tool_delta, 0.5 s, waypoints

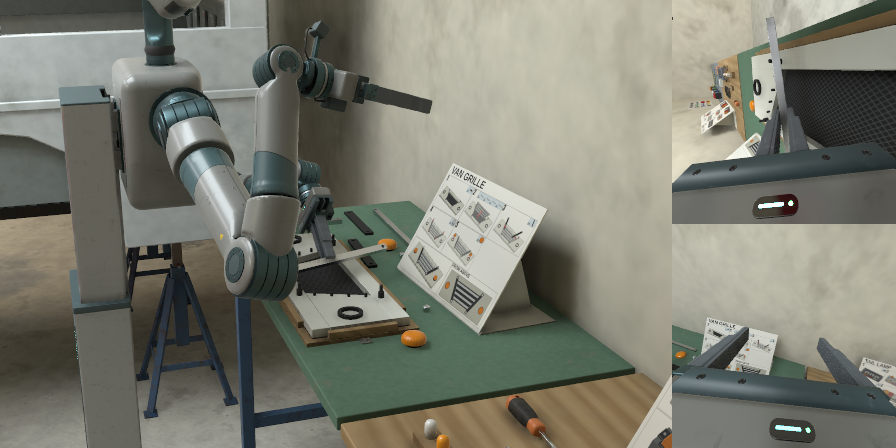R 123 303 1622, 86 29 43, 46 -5 -89, 128. L -23 747 1998, 24 58 -78, -33 81 49, 13. Base. Camera 816, 0 32 95, 100 1 0

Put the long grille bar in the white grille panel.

R501499500500500500500 L513513522504505504487 B500500500
